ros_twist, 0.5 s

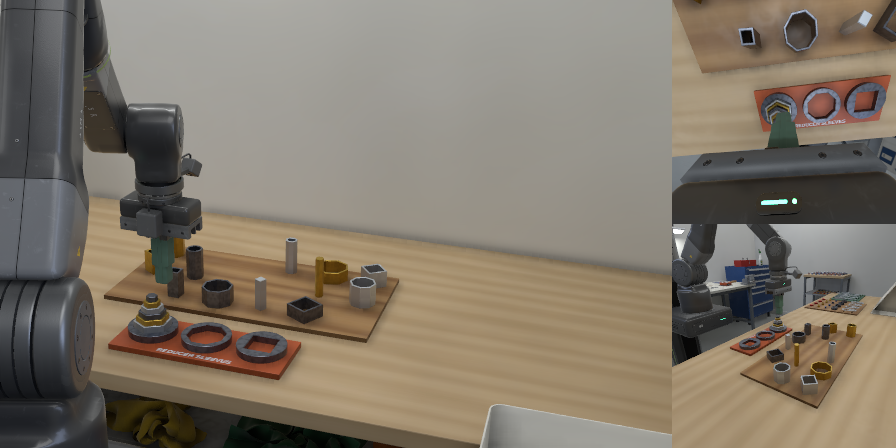R 507 78 901, 0 0 -100, -3 -100 0, 0. Base. Camera -599 -496 1476, 90 25 -37, 28 -96 3

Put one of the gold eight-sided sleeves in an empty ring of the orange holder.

twist: {linear: {x: 0.190, y: -0.135, z: 0.004}, angular: {x: 0.00, y: -0.01, z: -0.32}}
gripper: {position: 0.050}
cmd_vel: {linear: {x: 0.000, y: 0.000}, angular: {z: 0.000}}
